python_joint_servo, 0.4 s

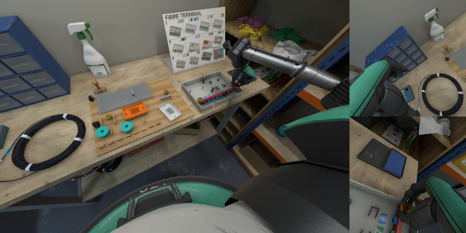R joints 61 69 -65 92 45 -99 112, 472 -497 955, 1 1 -100, -3 -100 -1, 17, tips 15 30 124, 23 61 124, 6 65 125, -10 42 57, -22 41 52. L joints 94 86 -41 117 89 -105 37, 362 378 1301, 0 -1 -100, -99 -16 0, 96, tips 15 12 123, 21 -106 124, 4 -106 125, -13 -107 122, -28 -104 102. Torso joints 318. Base. Head -18 52. Camera 96 -22 1363, 54 -19 -82, -30 -95 2
right.servo_j([1.072, 1.207, -1.131, 1.610, 0.790, -1.735, 1.946])
right.gripper.move(0.017)
right.move_thumb(0.015, 0.030, 0.124)
right.move_index(0.023, 0.061, 0.124)
right.move_middle(0.006, 0.065, 0.125)
right.move_ring(-0.010, 0.042, 0.057)
right.move_little(-0.022, 0.041, 0.052)
left.servo_j([1.639, 1.498, -0.714, 2.034, 1.552, -1.841, 0.639])
left.gripper.move(0.096)
left.move_thumb(0.015, 0.012, 0.123)
left.move_index(0.021, -0.106, 0.124)
left.move_middle(0.004, -0.106, 0.125)
left.move_ring(-0.013, -0.107, 0.122)
left.move_little(-0.028, -0.104, 0.102)
torso.move(0.318)
base.move(0.000, 0.000, 0.000)
head.move(-0.307, 0.907)

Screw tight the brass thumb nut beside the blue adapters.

right.servo_j([0.985, 1.461, -1.133, 1.811, 0.823, -1.222, 1.403])
right.gripper.move(0.024)
right.move_thumb(0.016, 0.027, 0.124)
right.move_index(0.023, 0.066, 0.124)
right.move_middle(0.006, 0.068, 0.125)
right.move_ring(-0.010, 0.042, 0.058)
left.servo_j([1.638, 1.498, -0.714, 2.033, 1.551, -1.841, 0.639])
